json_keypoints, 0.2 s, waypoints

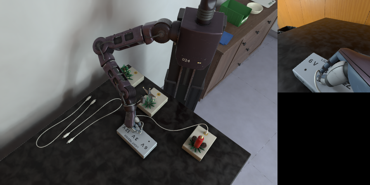R 412 -174 1082, 7 60 -80, 97 -22 -8, 0, tips 13 32 105, 14 47 105, 5 37 61, -8 33 54, -18 33 49. Base. Camera 856 -52 2071, -55 -16 -82, -28 96 0
{"arm": {"points": [403.5, -246.2, 1177.4, 401.9, -171.7, 1082.8, 421.4, -176.1, 1081.2], "thumb": [12.7, 32.4, 104.6], "index": [14.0, 47.0, 105.5], "middle": [5.4, 36.7, 61.1], "ring": [-8.3, 33.4, 54.5], "little": [-18.0, 32.8, 49.0]}, "base": [0.0, 0.0, 0.000]}

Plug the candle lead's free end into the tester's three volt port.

{"arm": {"points": [403.4, -246.0, 1177.5, 401.9, -171.5, 1082.9, 421.3, -175.9, 1081.2], "thumb": [13.7, 45.9, 100.6], "index": [15.3, 35.7, 101.6], "middle": [5.5, 36.7, 58.3], "ring": [-8.3, 33.4, 52.1], "little": [-17.5, 32.8, 48.0]}, "base": [-0.1, -0.1, 0.000]}
